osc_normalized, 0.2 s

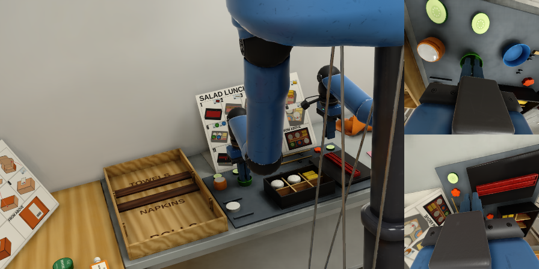R 519 -201 950, 0 0 -100, -100 1 0, 7. L 505 144 885, 0 0 -100, 0 -100 0, 8. Base. Camera -873 639 1762, 87 -23 -43, -31 -94 -12

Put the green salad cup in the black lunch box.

[0.000, 0.000, 0.000, 0.000, 0.000, 0.000, 0.82, 0.000, 0.000, -0.007, 0.003, -0.005, 0.000, 0.62, 0.000, 0.000, 0.000]
